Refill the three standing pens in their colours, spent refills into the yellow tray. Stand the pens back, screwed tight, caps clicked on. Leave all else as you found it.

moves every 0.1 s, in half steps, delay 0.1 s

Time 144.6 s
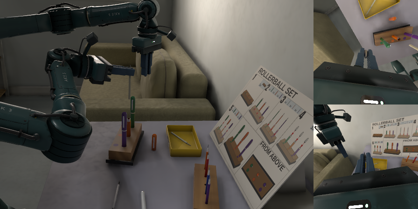C523 R484568483588519544545500411006e459575389 L494583516500600501446500416011e421542526

B500503511
B500505524
B499508537
B499511549
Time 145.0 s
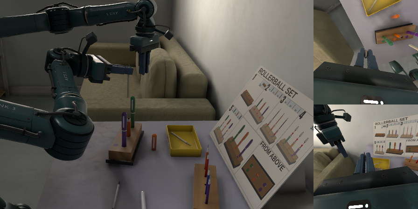C523 R480569490586519548549500413006e460576397 L489583524499600501450500413011e413542531

B499514558
B499515566
B498517572
B498517577
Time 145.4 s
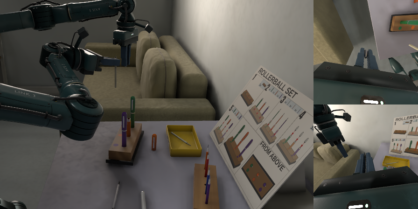C523 R464569515576519562564500423006e460576421 L467583550499600500466500406011e389542545

B498518579
B498518579
B498517576
B498516571
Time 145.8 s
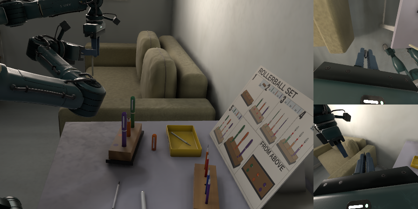C523 R437569543560519578580500439006e455576451 L431583578499600500489500401011e357542555

B498514564
B499513555
B499510546
B500508534
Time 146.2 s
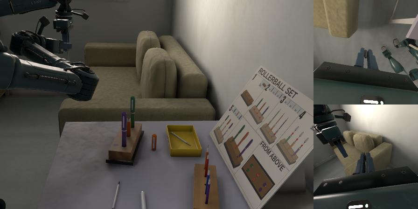C523 R411569560544519587589500455006e446576471 L399583593500600500507500400011e332542557

B500505521
B500502509
hold
hold
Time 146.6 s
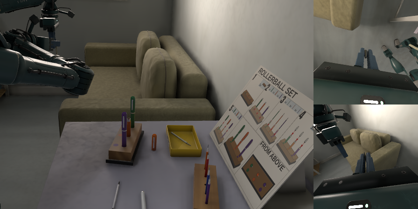C523 R403569564540519590592500460006e444576476 L389583597499600500513500401011e327542557

hold
hold
hold
hold
R522506486500508507500
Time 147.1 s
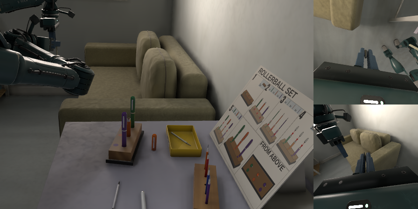C523 R403569564540519590592500460006e444576476 L390583597499600500512500401011e327542557

R549514472499516516500
R569522459498522521500
R579526452497526527500
R584526449498530528500
